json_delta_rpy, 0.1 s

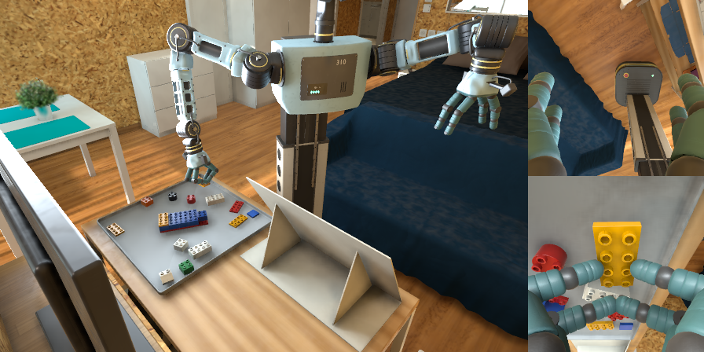R 61 -450 43, 23 15 -96, -55 83 0, 20, tips 19 -17 109, 19 19 109, -19 6 108, -19 -6 108. L 508 214 393, 0 0 -100, 0 -100 0, 112, tips 19 66 131, 19 -66 131, -19 -66 131, -19 66 131. Base. Camera 1164 -471 733, -83 19 -52, 23 97 -2

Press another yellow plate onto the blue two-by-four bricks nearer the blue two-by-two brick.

{"right": {"position": {"x": 23.5, "y": -11.5, "z": 2.5}, "rotation": {"roll": -0.1, "pitch": -0.1, "yaw": -4.0}, "grip": 0.05, "thumb": {"thumb_x": 0.0, "thumb_y": 1.0, "thumb_z": -0.5}, "index": {"index_x": 0.0, "index_y": -1.5, "index_z": -0.5}, "middle": {"middle_x": 0.0, "middle_y": -1.0, "middle_z": -0.5}, "ring": {"ring_x": 0.0, "ring_y": 1.0, "ring_z": -0.5}}, "left": {"position": {"x": -0.2, "y": 0.5, "z": 0.0}}}
